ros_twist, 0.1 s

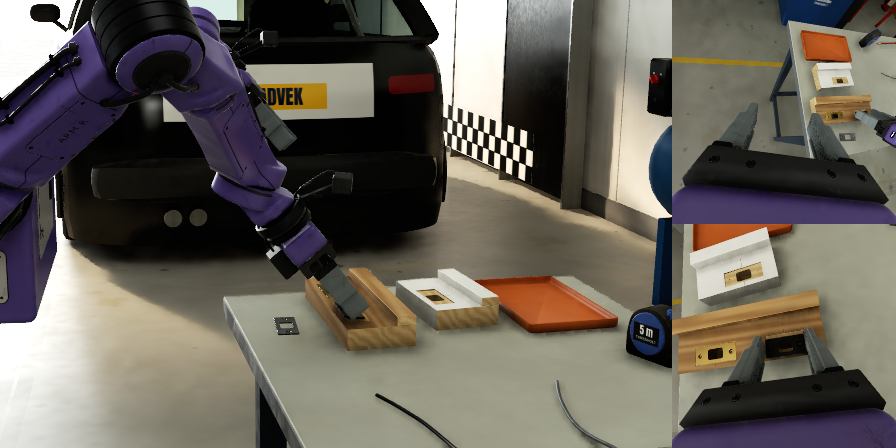R 514 -94 901, 62 7 -78, 8 -100 -2, 56. L 471 248 1058, 64 -23 -73, -19 -97 14, 71. Camera 267 -1461 1316, 16 96 -22, 99 -16 1

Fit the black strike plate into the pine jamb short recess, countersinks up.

right_twist: {linear: {x: 0.015, y: 0.001, z: -0.013}, angular: {x: 0.00, y: 0.00, z: 0.00}}
right_gripper: {position: 0.046}
left_twist: {linear: {x: 0.000, y: 0.000, z: 0.000}, angular: {x: 0.00, y: 0.00, z: 0.00}}
left_gripper: {position: 0.071}
